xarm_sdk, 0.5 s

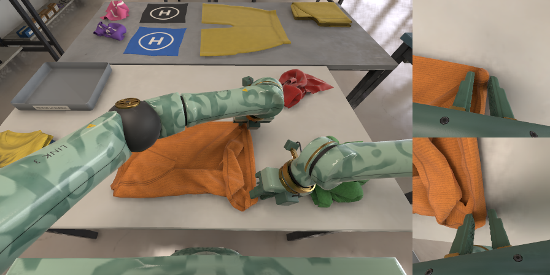R 297 -141 30, 1 34 -94, 0 -94 -34, 22. L 545 -136 31, 40 0 -92, 1 -100 0, 22. Base. Head 0 56. Camera 157 0 513, 56 0 -83, 0 -100 0
right.set_servo_cartesian([296.7, -141.3, 30.4, -160.2, -0.5, 0.1])
right.set_gripper_position(169)
left.set_servo_cartesian([545.1, -136.4, 30.7, 179.9, -23.6, 0.6])
left.set_gripper_position(173)
base.move(0.0, 0.0, 0.0)
head.move(-0.1, 56.0)

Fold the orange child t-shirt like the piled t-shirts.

right.set_servo_cartesian([298.8, -148.6, 64.2, -163.2, -0.5, 0.1])
right.set_gripper_position(230)
left.set_servo_cartesian([540.9, -140.8, 71.0, 180.0, -19.8, 1.0])
left.set_gripper_position(235)
base.move(0.0, -0.1, 0.0)
head.move(-0.1, 56.1)
